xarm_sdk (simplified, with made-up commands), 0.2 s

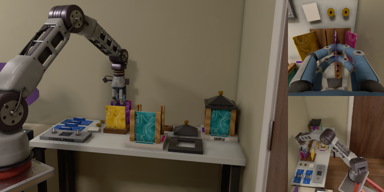R 938 60 136, 5 2 -100, 91 42 6, 0, tips 18 -6 145, 18 6 145, -18 7 146, -18 -6 146. Base. Camera -138 -849 470, 80 56 -20, 57 -82 1
arm.set_servo_cartesian([937.8, 59.8, 136.3, 176.8, 0.1, 114.8])
arm.set_gripper_position(0)
arm.move_thumb(18.0, -6.3, 145.0)
arm.move_index(18.4, 6.4, 145.3)
arm.move_middle(-18.4, 6.5, 145.7)
arm.move_ring(-18.4, -6.1, 145.9)
base.move(0.0, 0.0, 0.0)

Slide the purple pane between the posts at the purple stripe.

arm.set_servo_cartesian([937.6, 58.8, 157.3, 176.8, 0.1, 113.3])
arm.move_thumb(18.0, 17.2, 130.3)
arm.move_index(18.4, -28.1, 120.6)
arm.move_middle(-18.4, -29.5, 120.7)
arm.move_ring(-18.4, 31.0, 119.4)
